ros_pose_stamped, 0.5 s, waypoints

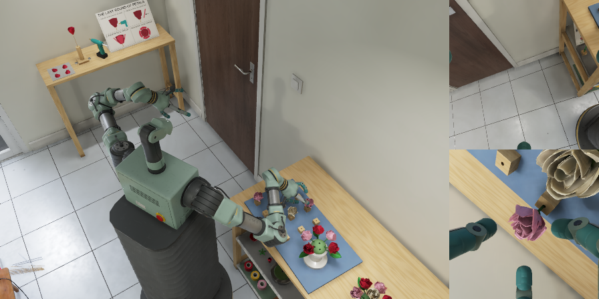R 517 -423 118, 37 -58 -72, 54 77 -34, 60, tips 0 -38 147, 33 19 146, -33 19 147. L 419 223 493, 65 -32 -69, -33 -94 13, 142, tips 0 82 147, 71 -41 147, -71 -41 147. Base. Camera -583 -760 1708, 54 39 -74, 56 -83 -4
right_pose: {position: {x: 0.5166, y: -0.4227, z: 0.1181}, orientation: {x: 0.220, y: 0.902, z: -0.256, w: 0.270}}
right_gripper: {position: 0.0602}
right_thumb: {thumb_x: 0.0000, thumb_y: -0.0385, thumb_z: 0.1466}
right_index: {index_x: 0.0328, index_y: 0.0193, index_z: 0.1463}
right_middle: {middle_x: -0.0328, middle_y: 0.0189, middle_z: 0.1466}
left_pose: {position: {x: 0.4191, y: 0.2229, z: 0.4928}, orientation: {x: 0.911, y: -0.129, z: 0.372, w: 0.126}}
left_gripper: {position: 0.1421}
left_thumb: {thumb_x: 0.0000, thumb_y: 0.0820, thumb_z: 0.1466}
left_index: {index_x: 0.0711, index_y: -0.0410, index_z: 0.1465}
left_middle: {middle_x: -0.0711, middle_y: -0.0410, middle_z: 0.1465}
base: {forward: 0.0000, left: 0.0000, turn_left: 0.000}

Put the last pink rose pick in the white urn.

right_pose: {position: {x: 0.5349, y: -0.4503, z: 0.0792}, orientation: {x: 0.223, y: 0.897, z: -0.267, w: 0.273}}
right_gripper: {position: 0.0599}
right_thumb: {thumb_x: 0.0000, thumb_y: -0.0379, thumb_z: 0.1466}
right_index: {index_x: 0.0322, index_y: 0.0185, index_z: 0.1462}
right_middle: {middle_x: -0.0328, middle_y: 0.0189, middle_z: 0.1465}
left_pose: {position: {x: 0.4190, y: 0.2225, z: 0.4927}, orientation: {x: 0.910, y: -0.129, z: 0.373, w: 0.125}}
base: {forward: -0.0001, left: -0.0001, turn_left: 0.000}
